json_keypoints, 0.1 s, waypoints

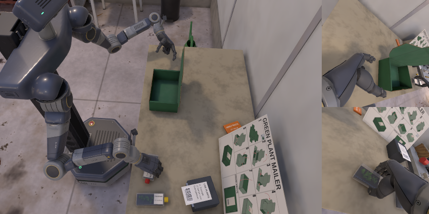R 460 -343 19, 0 0 -100, 99 -11 0, 49, tips 16 15 124, 21 79 125, 4 79 125, -13 78 122, -28 89 109. L 494 331 105, -11 -96 -27, -88 -3 47, 96, tips 15 12 123, 23 -105 124, 6 -106 126, -10 -40 66, -21 -39 59. Base. Camera 519 -728 1119, -2 55 -83, 100 6 1
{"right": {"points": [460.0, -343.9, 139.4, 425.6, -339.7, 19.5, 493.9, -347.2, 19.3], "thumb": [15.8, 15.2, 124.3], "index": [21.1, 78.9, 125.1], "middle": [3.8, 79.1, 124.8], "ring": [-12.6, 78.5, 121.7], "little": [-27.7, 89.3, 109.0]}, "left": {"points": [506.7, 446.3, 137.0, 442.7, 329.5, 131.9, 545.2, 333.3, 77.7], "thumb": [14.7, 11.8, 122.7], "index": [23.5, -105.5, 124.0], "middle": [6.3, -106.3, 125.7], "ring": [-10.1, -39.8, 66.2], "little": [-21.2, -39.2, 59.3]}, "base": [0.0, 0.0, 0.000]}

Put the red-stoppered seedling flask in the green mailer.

{"right": {"points": [454.4, -343.2, 196.6, 427.5, -340.4, 76.6, 481.8, -345.5, 76.6], "thumb": [15.8, 36.9, 120.4], "index": [21.0, 65.9, 123.2], "middle": [3.9, 74.1, 123.9], "ring": [-12.4, 73.9, 121.2], "little": [-27.5, 87.5, 109.3]}, "left": {"points": [507.2, 446.0, 138.0, 442.9, 329.4, 131.4, 545.7, 333.4, 77.9], "thumb": [14.8, 11.9, 122.6], "ring": [-10.2, -39.7, 66.2], "little": [-21.7, -40.2, 58.7]}, "base": [0.0, -0.1, 0.000]}
